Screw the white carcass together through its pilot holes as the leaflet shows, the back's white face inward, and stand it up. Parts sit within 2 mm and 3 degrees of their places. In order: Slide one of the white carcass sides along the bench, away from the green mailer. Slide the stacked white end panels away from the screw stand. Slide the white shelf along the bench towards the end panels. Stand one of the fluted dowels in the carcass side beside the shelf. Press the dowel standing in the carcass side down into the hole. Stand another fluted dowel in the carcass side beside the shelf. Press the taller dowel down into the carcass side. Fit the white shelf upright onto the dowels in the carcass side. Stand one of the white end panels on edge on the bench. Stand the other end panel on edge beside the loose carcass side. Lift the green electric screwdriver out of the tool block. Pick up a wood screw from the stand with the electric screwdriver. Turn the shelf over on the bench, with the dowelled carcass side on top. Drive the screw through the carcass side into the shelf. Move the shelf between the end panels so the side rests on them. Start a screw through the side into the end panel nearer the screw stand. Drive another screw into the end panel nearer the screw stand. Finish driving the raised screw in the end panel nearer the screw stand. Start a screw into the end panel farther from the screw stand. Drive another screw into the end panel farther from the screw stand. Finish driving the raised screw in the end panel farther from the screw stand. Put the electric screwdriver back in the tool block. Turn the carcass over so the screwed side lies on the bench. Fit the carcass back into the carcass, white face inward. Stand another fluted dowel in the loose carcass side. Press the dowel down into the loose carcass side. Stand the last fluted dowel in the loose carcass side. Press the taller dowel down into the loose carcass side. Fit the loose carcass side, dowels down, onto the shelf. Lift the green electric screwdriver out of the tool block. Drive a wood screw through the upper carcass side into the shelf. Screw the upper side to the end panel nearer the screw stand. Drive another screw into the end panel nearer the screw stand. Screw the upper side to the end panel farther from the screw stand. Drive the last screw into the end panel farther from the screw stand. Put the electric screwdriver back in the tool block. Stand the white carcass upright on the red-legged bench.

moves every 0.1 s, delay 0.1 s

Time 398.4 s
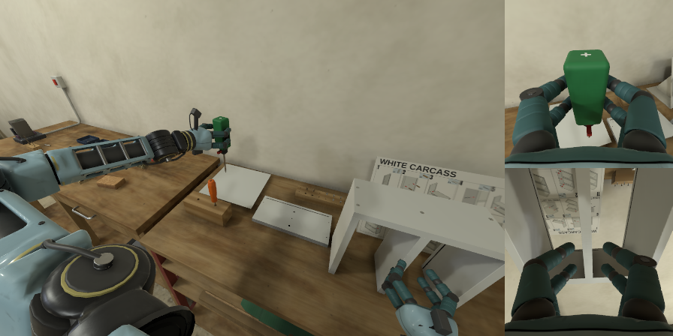C534 R594611308539498592408497539038t518473631i519527631m481527631r481473631e571621181 L474570406560518578579502438034t520522629i519472631m481473630r481524630e400547299 E543534

L437545485500493500500
L447543486500494500500
L461537489
L476531492500497501500
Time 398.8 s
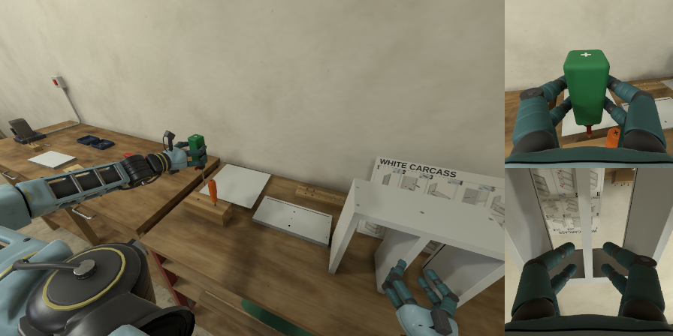C534 R594611308539498592408497539038t518473631i519527631m481527631r481473631e571621181 L453584402554518582584502445034t520522629i519472631m481473630r481524630e396554288 E543534

L488524496
L495518497
L499512498
L500508498
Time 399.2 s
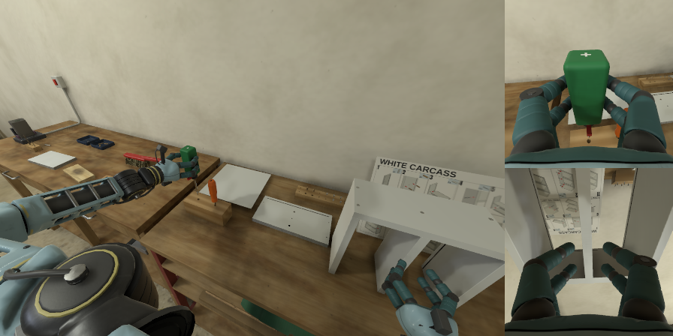C534 R594611308539498592408497539038t518473631i519527631m481527631r481473631e571621181 L447593401552518584585502447034t520522629i519472631m481473630r481524630e395558286 E543534

hold
hold
hold
hold
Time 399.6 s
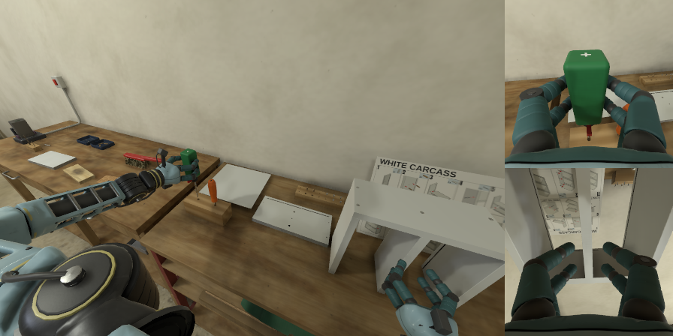C534 R594611308539498592408497539038t518473631i519527631m481527631r481473631e571621181 L447596401552518584585502447034t520522629i519472631m481473630r481524630e395560286 E543534

hold
hold
L501498498
L502498497
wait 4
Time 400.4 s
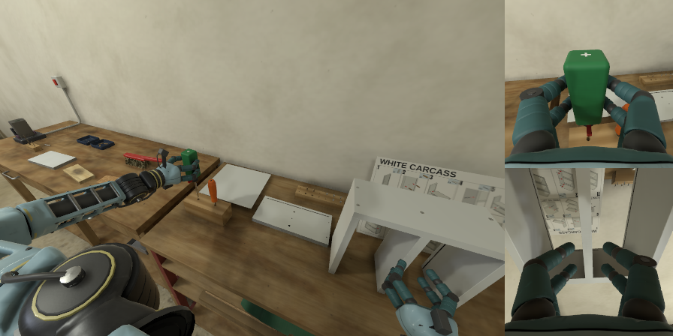C534 R594611308539498592408497539038t518473631i519527631m481527631r481473631e571622181 L447596400552518584585502447034t520522629i519472631m481473630r481524630e395560286 E543534

L499502499
L498505499
L498509499
L499512499
L500515499
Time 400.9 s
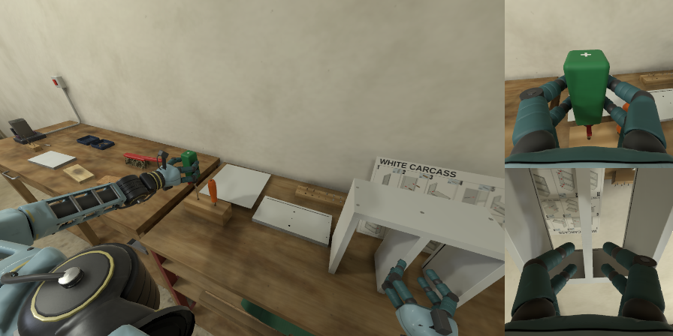C534 R594611308539498592408497539038t518473631i519527631m481527631r481473631e571622181 L446598401552518584585502447034t520522629i519472631m481473630r481524630e395561286 E543534

L500518499
L500521498
L500524498
L500525498
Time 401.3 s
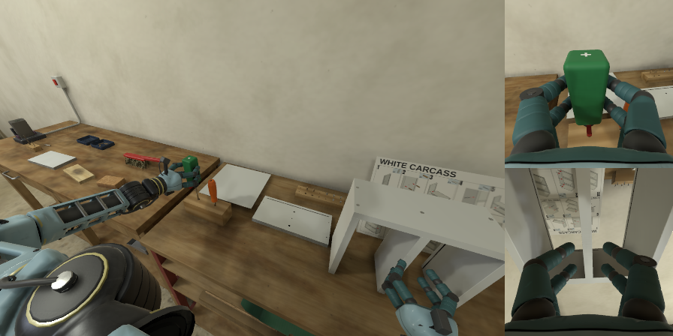C534 R594611308539498592408497539038t518473631i519527631m481527631r481473631e571621181 L446604401552518584585502447034t520522629i519472631m481473630r481524630e396565287 E543534

L500525498
L501522498
L500517498
L500510498
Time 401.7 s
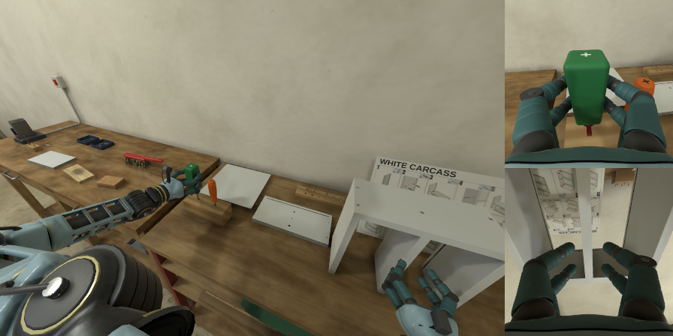C534 R594611308539498592408497539038t518473631i519527631m481527631r481473631e571621181 L447612401552518584585502447034t520522629i519472631m481473630r481524630e397570288 E543534

L500505498
hold
hold
hold
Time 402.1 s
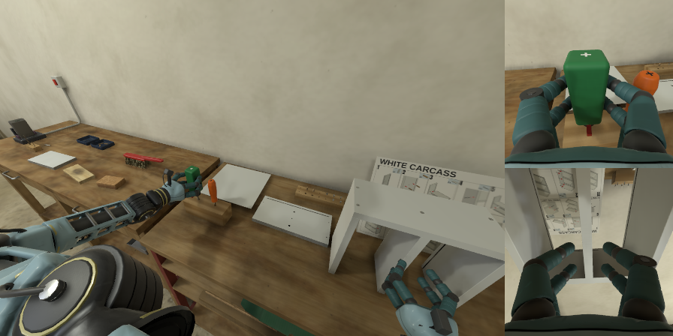C534 R594611308539498592408497539038t518473631i519527631m481527631r481473631e571622181 L446614401552518584585502447035t519523629i519471631m481473631r481524630e397571289 E543534

Lt499469485i499550469m499549469r499454471
Lt500489496i500520494m500520494r500482494
Lt500501500i500499500m500499500r500501500
Lt500503500i500497500m500497500r500503500
Lt500504500i500495500m500495500r500505500
Lt500514501i500489500m500489500r500513500
Lt499514502i500489500m500489500r500513501
Lt499510502i500495500m500494500r500509501
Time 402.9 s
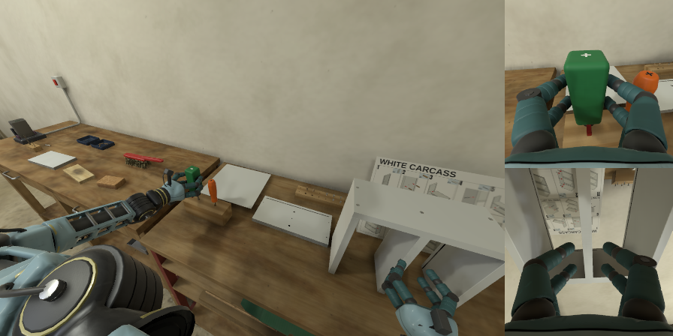C534 R594611308539498592408497539038t518473631i519527631m481527631r481473631e571622181 L446614401552518584585502447047t520529629i519466631m481467631r481530630e397571289 E543534

hold
hold
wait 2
E492502
E469508
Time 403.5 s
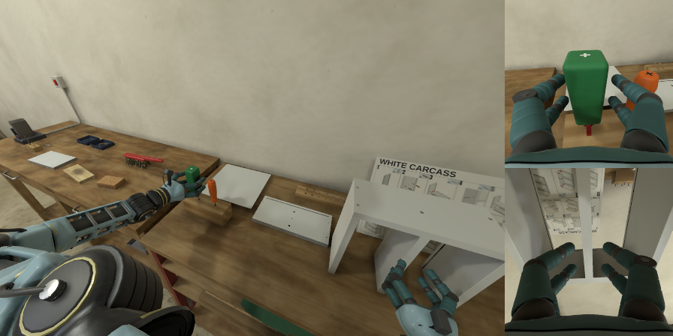C534 R594611308539498592408497539038t518473631i519527631m481527631r481473631e571622181 L446614401551518584585502447062t519539631i519460631m481461631r481539631e397571289 E543534

E436515
E402523
E379528
E370530
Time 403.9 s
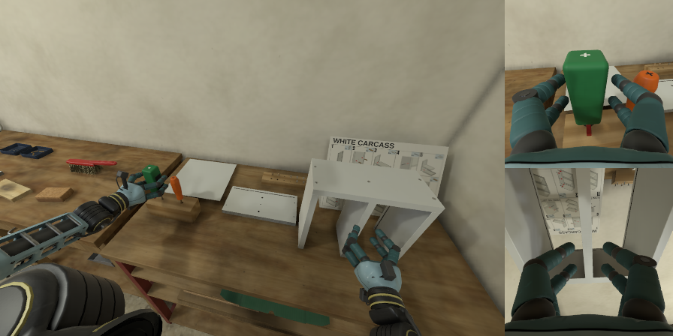C538 R570610330514498599401497514038t518473631i519527631m481527631r481473631e581620201 L404613381528518594596502471062t519539631i519460631m481461631r481539631e385570260 E528537

E380528
E406522
E442513
hold
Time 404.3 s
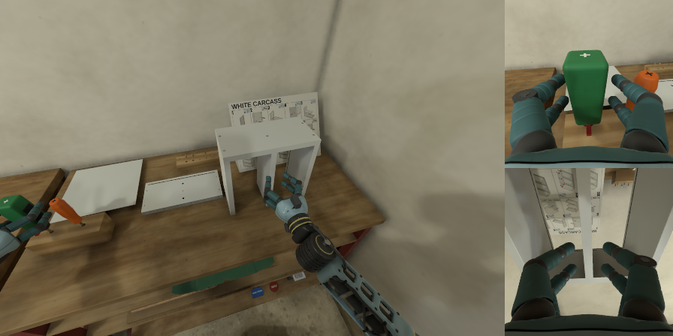C544 R517608351467498594406497467038t518473631i519527631m481527631r481473631e586618242 L346611320482518597598502518062t519539631i519460631m481461631r481539631e385568204 E501544

hold
hold
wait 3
R502503496500501499500t500499500i500501500m500501500r500499500 L502498495
R504507493500501497500 L504497489
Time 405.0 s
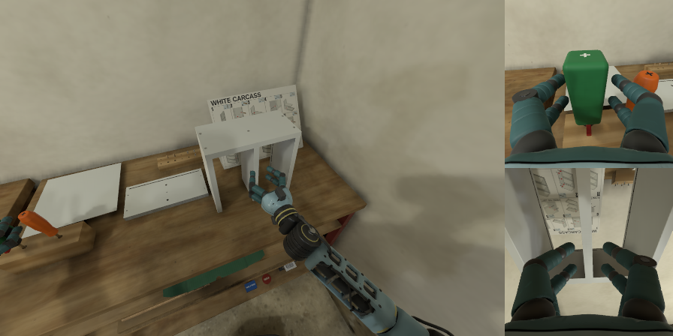C545 R510607352461498592408497461038t518473631i519527631m481527631r481473631e585618248 L341611310475518595597502524062t519539631i519460631m481461631r481539631e387568197 E497545

R504509491500502497500 L506495481
R504508492500501497500 L507494475
R503505494500501498500 L508494471
L509494470
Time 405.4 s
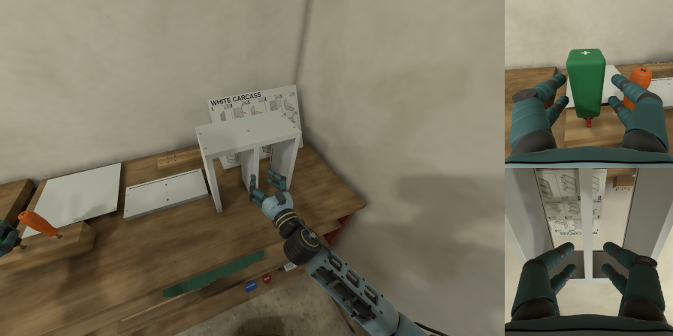C545 R510610350462499593407499462040t518472631i519528631m481528631r481472631e585618245 L342610306475518595597502525062t519539631i519460631m481461631r481539631e389566193 E497545

L508494472e511483484
L507494476e508481488
L506495481e506482491
R501500500 L505497486
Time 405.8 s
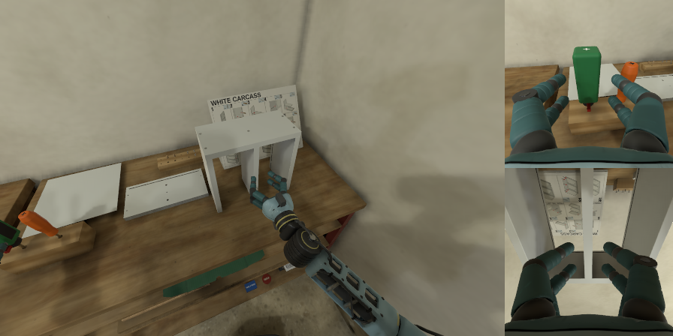C545 R511611349463500593407500463040t518472631i519528631m481528631r481472631e585618244 L344608297475518595597502525062t519539631i519460631m481461631r481539631e392561188 E497545

L504498491
hold
hold
hold
